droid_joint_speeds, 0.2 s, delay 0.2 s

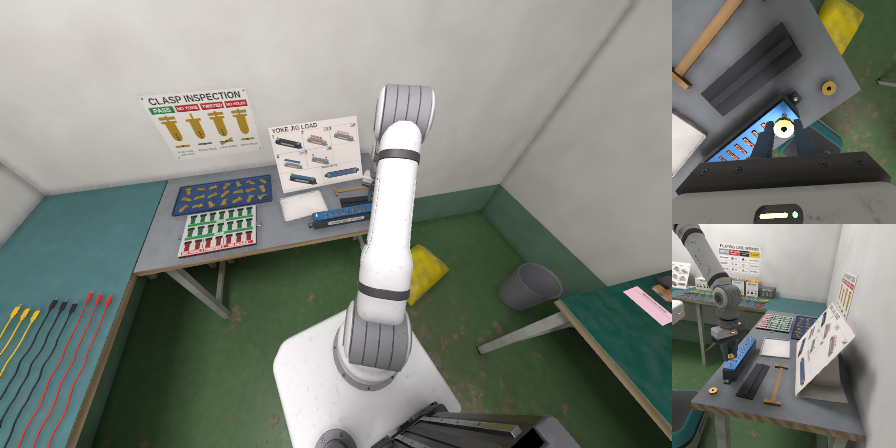R joints 35 43 95 1 43 -168, 536 -327 103, 0 1 -100, -74 -67 -1, 27. Torso joints 540. Camera -7 116 766, 57 -28 -77, -44 -90 0

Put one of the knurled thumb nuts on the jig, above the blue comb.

[0.00, 0.03, 0.01, 0.00, -0.04, 0.00, 0.81, 0.000]
